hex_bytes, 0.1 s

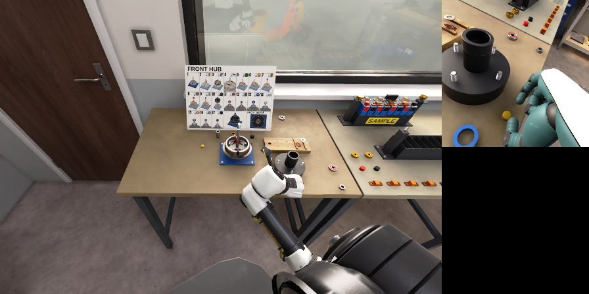R 240 631 392, 1 94 34, 99 -5 10, 11, tips 17 28 106, 17 66 107, 6 43 74, -10 40 66, -22 39 59. Base. Head -27 46. Camera 653, 0 73 69, 100 0 0

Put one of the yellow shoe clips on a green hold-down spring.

8027FF7FB800800800E8980180C7FF800800800800800800800800800800800800800800800800800
